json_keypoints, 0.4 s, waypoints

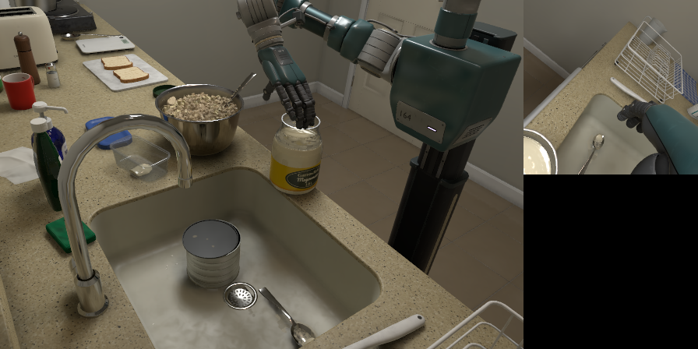R 387 -131 409, 0 0 -100, -4 100 0, 96, tips 15 -26 115, 21 119 116, 4 120 117, -12 120 113, -28 117 93. Camera 942 525 824, -50 -66 -56, -82 57 7
{"arm": {"points": [387.0, -131.6, 528.6, 389.0, -189.4, 408.6, 384.7, -73.5, 408.7], "thumb": [15.1, -25.6, 114.9], "index": [21.1, 119.1, 115.5], "middle": [3.6, 119.8, 116.6], "ring": [-12.3, 120.2, 113.2], "little": [-28.1, 116.8, 92.6]}}

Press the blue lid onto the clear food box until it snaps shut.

{"arm": {"points": [305.1, -169.7, 527.0, 333.5, -220.1, 407.0, 275.5, -119.6, 407.1], "thumb": [15.0, -25.0, 115.0], "index": [21.1, 119.3, 115.1], "little": [-28.2, 117.7, 92.5]}}
